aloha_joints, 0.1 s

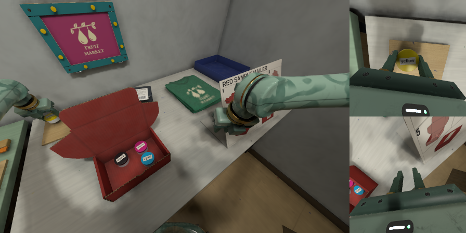R joints 116 47 -103 133 107 -96 116, 439 -170 949, 31 0 -95, 1 -100 0, 26. L joints 74 52 -44 37 84 -86 28, 598 639 843, 27 15 -95, 42 -91 -2, 51. Torso joints 254. Base. Head 0 47. Camera 183 0 1289, 68 0 -73, 0 -100 0
[1.285, 0.913, -0.766, 0.647, 1.474, -1.503, 0.491, 0.47, 2.026, 0.827, -1.795, 2.327, 1.868, -1.682, 2.022, 0.24, 0.254, 0.000, 0.000, 0.000, -0.002, 0.816]

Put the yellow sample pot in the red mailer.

[1.208, 1.024, -0.743, 0.959, 1.566, -1.641, 0.686, 0.37, 2.026, 0.828, -1.795, 2.326, 1.867, -1.681, 2.021, 0.24, 0.255, 0.000, 0.000, 0.000, -0.003, 0.815]
